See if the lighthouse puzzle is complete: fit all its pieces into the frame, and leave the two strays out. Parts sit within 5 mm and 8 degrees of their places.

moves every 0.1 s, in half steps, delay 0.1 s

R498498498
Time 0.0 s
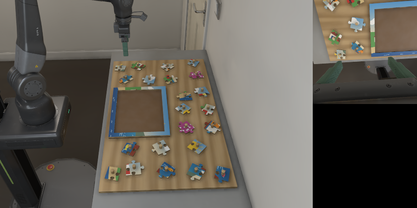C543 R467688548500600500505500400110e396584508

B500495500
B501481500
B501467500
B501459500
B501462499
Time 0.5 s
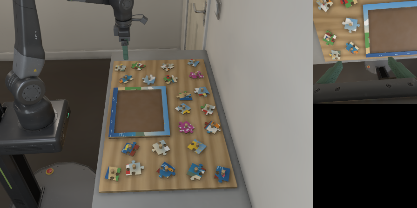C543 R468688535500600500505500400110e397584496

B501475499
R499502506
hold
hold
hold
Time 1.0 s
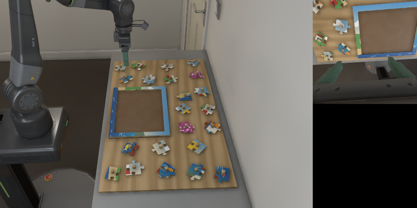C543 R469688530500600500505500400110e398584490

hold
hold
hold
hold
R498508472500500500460
R495518442500500500460
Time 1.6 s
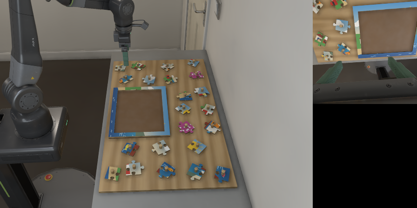C543 R469688529500600500505500400110e398584489

R493526416500500500460
R492534398500500500460
R492538386500500500460
R493538380500500500471
R493540378
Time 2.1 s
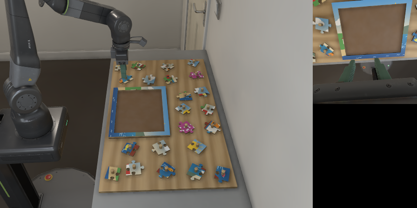C543 R466697502500600500505500400027e396583480

R491540378
R491540378
R493540378
R493540380
R493542380498500498500
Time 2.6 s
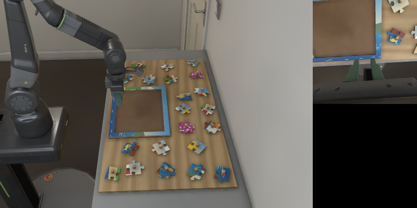C543 R464709469499600501505501400027e401583473

R493542378
R493540378
R491540378
R493540380
R494538387
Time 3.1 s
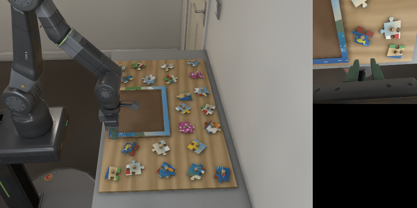C543 R461720436500600501505501400027e414588460

R495532402
R496524426
R496516450
R498508476
hold
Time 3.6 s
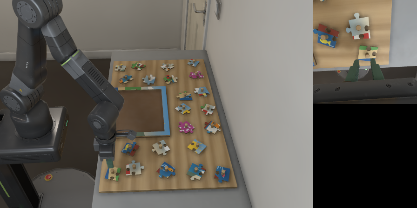C543 R459727414500600500505500400027e420592449

hold
hold
R498498500
hold
R496496503
hold
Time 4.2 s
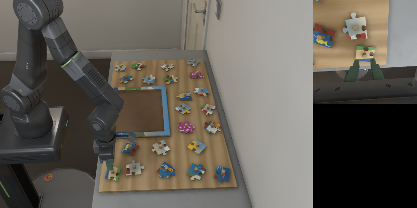C543 R459727414500600500505500400027e420592449

hold
hold
R500526500
R502552502
R502554502
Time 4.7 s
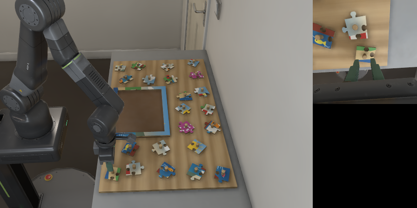C543 R459733415500600500505500400027e425595447

R500540502
R498524500
R498512500
hold
hold
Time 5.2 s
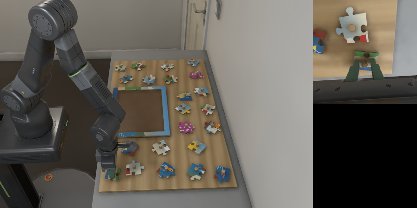C543 R460739415500600500505500400027e430599445

R498498502500500500473
hold
hold
hold
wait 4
R498466500
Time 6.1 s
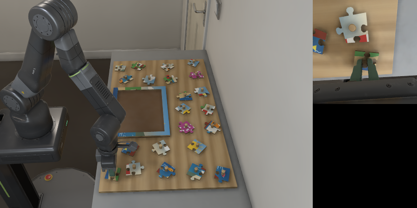C543 R460739415500600500505500400013e430598445

R499438504
R496446529
R497470557500496500500
R499482585500494500500
R499488608502494500500
